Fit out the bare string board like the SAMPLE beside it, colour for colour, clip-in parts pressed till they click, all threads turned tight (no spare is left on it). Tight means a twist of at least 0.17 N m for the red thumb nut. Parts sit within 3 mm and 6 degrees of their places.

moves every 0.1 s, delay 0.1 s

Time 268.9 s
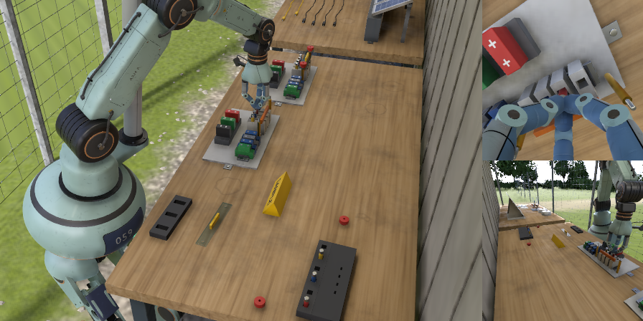C538 R513717605500600500597500523000t500495646i506505647m495505647e459615550

R500511500
R500513500
R500515500
R501517500
R501519500
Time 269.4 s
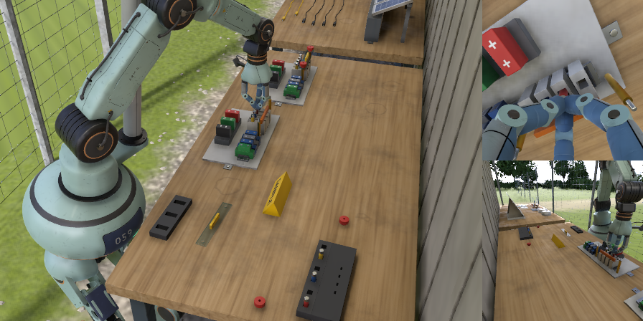C538 R513718604500600500597500523000t500496646i506505647m495505647e459615550

hold
R501519500
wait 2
Rt500510495m515489491
R502517501t500504497i492494494m508493494
R502515501t500493500i503500498m497499498
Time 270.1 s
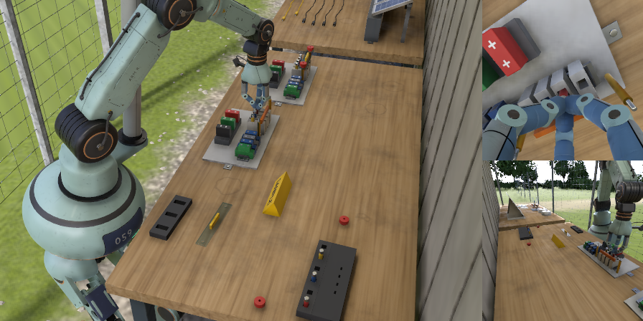C538 R513718605500600500597500523000t500496646i506505646m495505647e459615550

R501511500t500487501i509503500m490503500
R501502499t500486502i509504501m490504501
R502493494t500484504
R504485478500501500500t500489503
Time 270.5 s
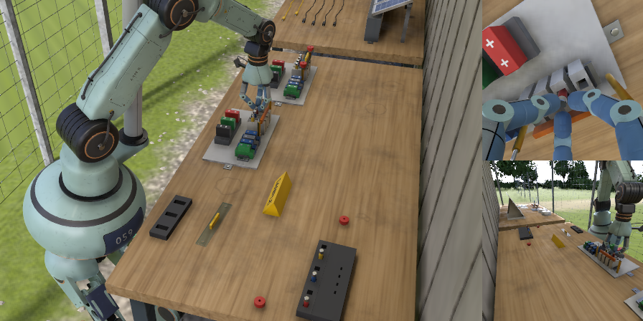C538 R514716602499600499597501523020t500481646i515509646m485509647e459615549

R507482461500502500500t500498501
R509490449500503500500t500502500
R510500444500504500500
R511505442500505500500t500502500
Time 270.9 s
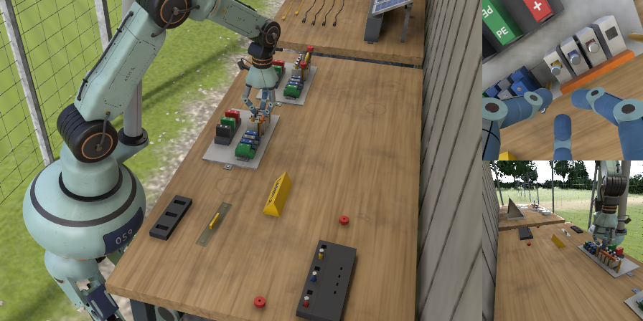C538 R517713583499600500598501519021t500481647i516509647m484509647e456609537

R511505443499506500500
R511504443499506500500
R510504442499507500500
R510505442499507500500
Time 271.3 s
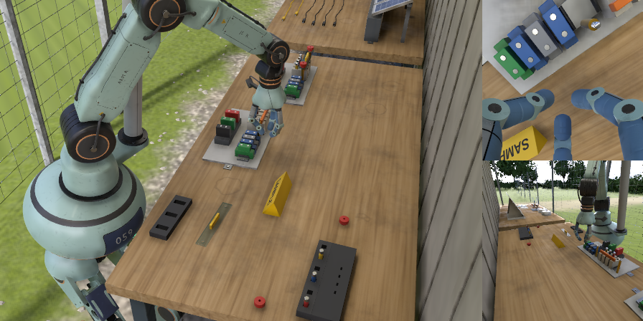C538 R521715558499600500600501509020t500482647i516509647m484509647e455606526

R510505443499507500500
R511505443499507500500
R511505442499508500500
R511505442499508500500
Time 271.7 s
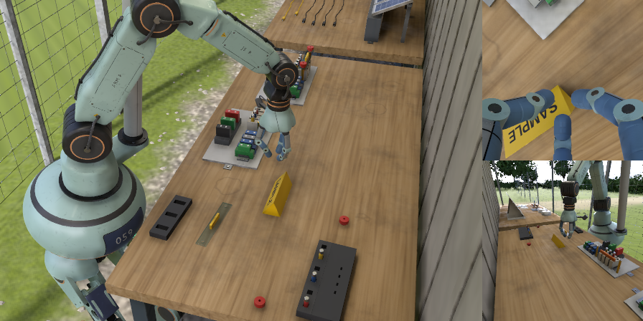C538 R525717532499600500600501498020t500482647i516509647m484509647e455606517

R511504442499508500500
R511505443499507500500
R510505443500507500500
R510505442500507500500
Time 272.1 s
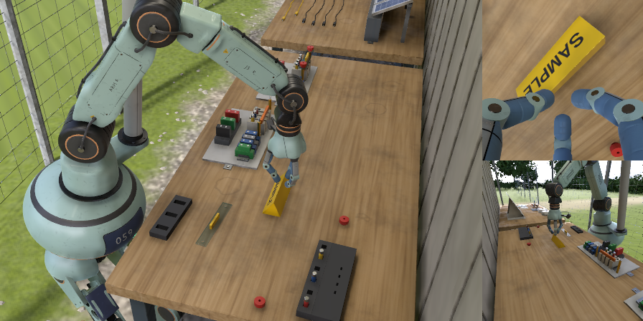C538 R529719507499600501599502487020t500482647i516509647m484509647e458608508

R511505441499507500500
R511505442499507500500
R511504443499507500500
R511504443499506500500
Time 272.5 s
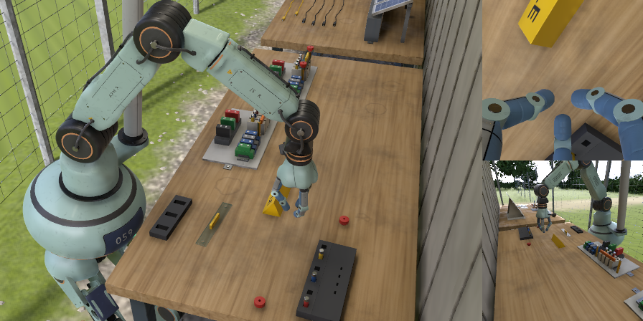C538 R534721481498600501597502476020t500482647i516509647m484509647e462614499

R510505442499506500500
R511505442499505499500
R510505443499504500500
R509505449499503500500
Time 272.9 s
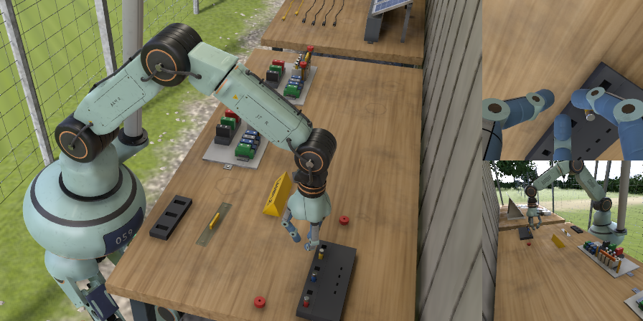C538 R538723456498600501595502469020t500482647i516509647m484509647e467623488

R508504456499503500500
R506502469
R504501482
R502501492
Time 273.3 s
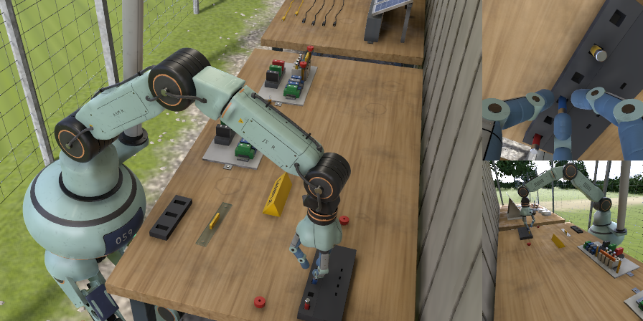C538 R540724442498600501594502466019t500482647i516509647m486508646e471630481

hold
R500501500
hold
hold
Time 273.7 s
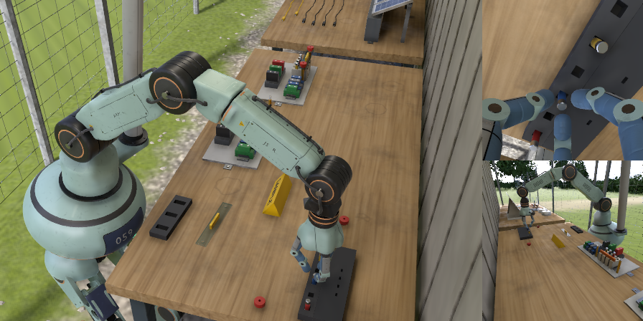C538 R540725441498600500594502466020t500482647i516509647m484509647e471630481

hold
hold
hold
hold
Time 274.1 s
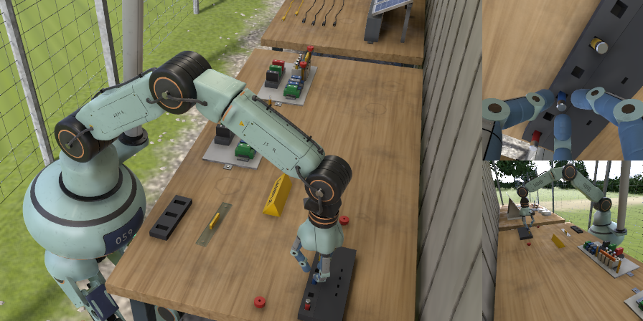C538 R540725441498600500594502466020t500482647i516509647m484509647e471630481

hold
hold
hold
R500503497500499499500
R500506494500498498500
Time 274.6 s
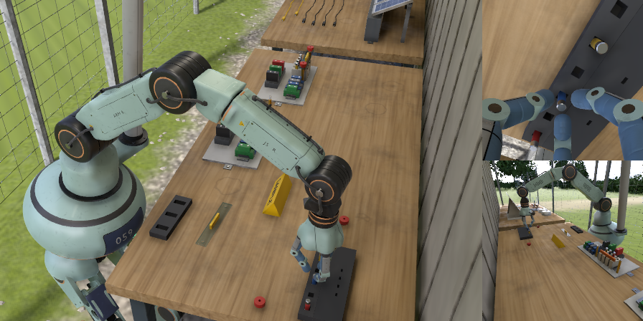C538 R540725441499600500594501467020t500482647i516509647m484509647e471630481

R499508495
R500507498
R500504500
hold
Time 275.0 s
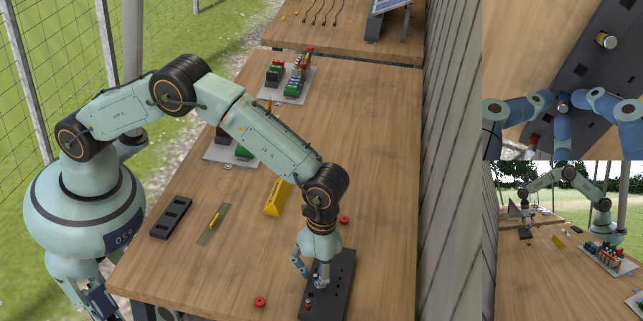C538 R540728439500600500595500468020t500482647i516509647m484509647e471631480

R500500500
hold
Rt500506500i496497500m505497500
hold
Rt500506500i496497500m505497500
Rt500506500i495497500m505497500
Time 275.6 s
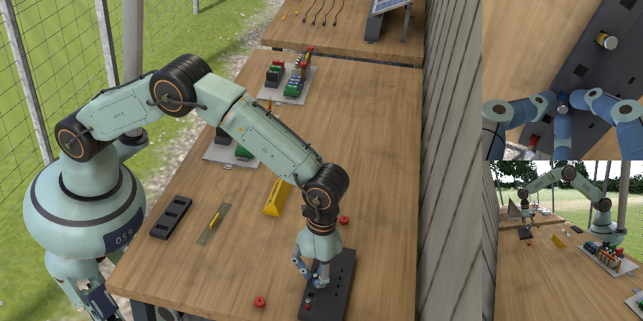C538 R540728439500600500595500468012t500487647i513507647m488507647e471631480

Rt500506500i495498500m505497500
Rt500502499i498499499m502499499
Rt500505496i493496495m507496495
Rt500509494i487493492m513492491
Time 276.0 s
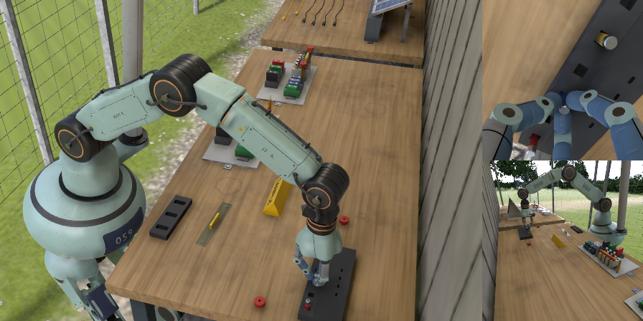C538 R540728439500600500595500468007t500490647i511506647m490506648e471631480

Rt500512493i485491490m516491489
Rm515492491
hold
hold
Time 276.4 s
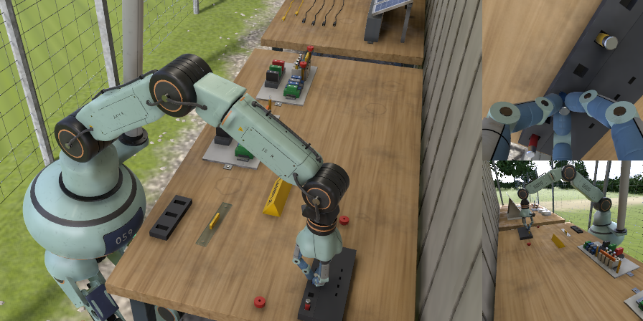C538 R540728439500600500595500468005t500491646i510505646m491505646e471631480

R500499500500512500500
R500498500500525500500
R500497500500539499500
R500496500500549499500
